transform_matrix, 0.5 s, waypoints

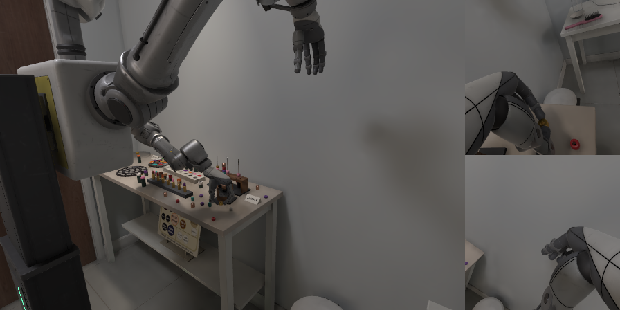R 499 -455 1337, 0 0 -100, 100 0 0, 104, tips 9 -10 133, 25 112 135, 7 113 135, -11 113 131. L 412 -184 857, -15 -10 -98, -56 83 0, 4, tips 17 -36 122, 19 -64 123, 7 -48 73, -11 -45 65. Base. Camera -230 -766 1298, 75 60 -27, 62 -78 -2
right matrix: -0.001 1.000 -0.003 0.499 1.000 0.001 0.002 -0.455 0.002 -0.003 -1.000 1.337; gripper: 0.104; thumb: 0.009 -0.010 0.133; index: 0.025 0.112 0.135; middle: 0.007 0.113 0.135; ring: -0.011 0.113 0.131
left matrix: -0.818 -0.556 -0.147 0.412 -0.546 0.831 -0.102 -0.184 0.179 -0.003 -0.984 0.857; gripper: 0.004; thumb: 0.017 -0.036 0.122; index: 0.019 -0.064 0.123; middle: 0.007 -0.048 0.073; ring: -0.011 -0.045 0.065
base: 0.000 0.000 0.000

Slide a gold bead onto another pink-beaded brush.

right matrix: 0.000 1.000 -0.002 0.499 1.000 0.000 0.001 -0.455 0.001 -0.002 -1.000 1.338
left matrix: -0.698 -0.705 -0.125 0.454 -0.695 0.709 -0.121 -0.156 0.174 0.003 -0.985 0.963; gripper: 0.000; thumb: 0.017 -0.039 0.121; index: 0.020 -0.061 0.122; middle: 0.007 -0.047 0.073; ring: -0.011 -0.044 0.065
